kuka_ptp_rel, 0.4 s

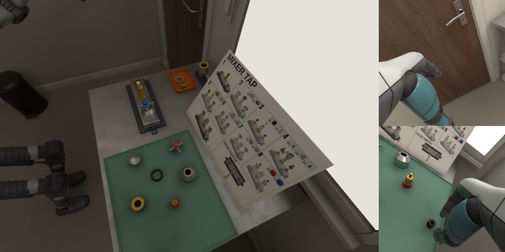R joints 138 101 -96 108 83 -58 11, 609 -651 56, 4 0 -100, 100 -4 4, 15, tips 21 33 153, 23 83 155, 9 54 93. L joints 91 67 -19 108 69 -97 24, 705 475 205, 0 0 -100, -100 0 0, 119, tips 22 14 152, 30 -130 154, 6 -130 154. Torso joints 279. Base. Camera 691 -611 618, 23 47 -85, 91 -41 2

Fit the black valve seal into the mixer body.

R: PTP_REL {A1 -1.87, A2 -0.45, A3 -1.08, A4 0.94, A5 -1.68, A6 2.06, A7 2.01}
R: GRIP(14.8)
L: PTP_REL {A1 -0.01, A2 0.05, A3 0.05, A4 0.09, A5 0.04, A6 -0.02, A7 0.05}
